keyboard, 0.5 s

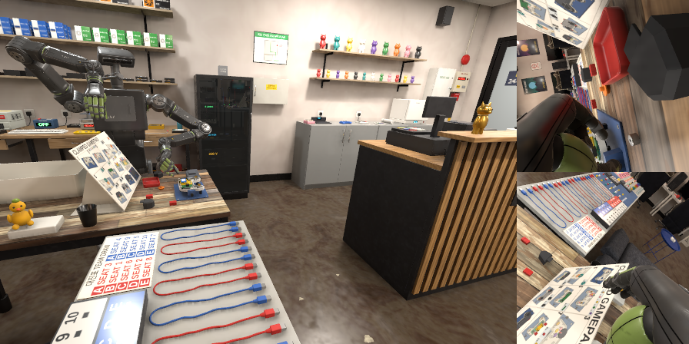R -710 137 1131, 0 100 0, 41 0 -91, 96, tips 15 -12 123, 21 106 124, 4 106 125, -13 107 122, -28 104 102. L -442 456 1256, 75 59 -29, 36 0 93, 15, tips 15 -26 124, 15 -68 125, 7 -43 74, -10 -40 66, -21 -39 60. Base. Camera 1244, 1 32 95, 100 -4 0

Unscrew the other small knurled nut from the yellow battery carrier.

L> d45 r19 s43 i5 q7 j21 x8 thumb 0 -4 -1 index 0 3 -1 ring 0 0 -1
